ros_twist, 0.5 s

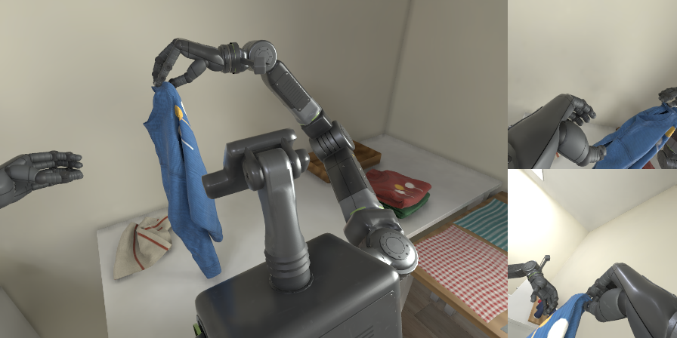R 479 61 531, 14 81 -58, 10 57 82, 0, tips 14 36 125, 21 51 126, 3 51 128, -13 47 121, -28 49 110. L 458 266 403, 0 -97 -25, -100 0 0, 50, tips 14 -14 125, 21 -79 126, 4 -80 126, -12 -80 122, -28 -82 109. Base. Camera -148 180 675, 76 -39 -51, -48 -88 -5

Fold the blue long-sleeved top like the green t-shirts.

right_twist: {linear: {x: 0.000, y: 0.000, z: 0.000}, angular: {x: 0.00, y: 0.00, z: 0.00}}
right_gripper: {position: 0.001}
right_thumb: {thumb_x: 0.000, thumb_y: 0.000, thumb_z: 0.000}
right_index: {index_x: 0.000, index_y: 0.000, index_z: 0.000}
right_middle: {middle_x: 0.000, middle_y: 0.000, middle_z: 0.000}
right_ring: {ring_x: 0.000, ring_y: 0.000, ring_z: 0.000}
right_little: {little_x: 0.000, little_y: 0.000, little_z: 0.000}
left_twist: {linear: {x: 0.026, y: -0.013, z: -0.001}, angular: {x: -0.04, y: 0.01, z: -0.21}}
left_gripper: {position: 0.032}
left_thumb: {thumb_x: 0.001, thumb_y: -0.020, thumb_z: 0.000}
left_index: {index_x: 0.000, index_y: 0.021, index_z: 0.000}
left_middle: {middle_x: 0.000, middle_y: 0.023, middle_z: 0.000}
left_ring: {ring_x: 0.000, ring_y: 0.021, ring_z: 0.000}
left_little: {little_x: 0.000, little_y: 0.018, little_z: 0.000}
cmd_vel: {linear: {x: 0.000, y: 0.000}, angular: {z: 0.000}}
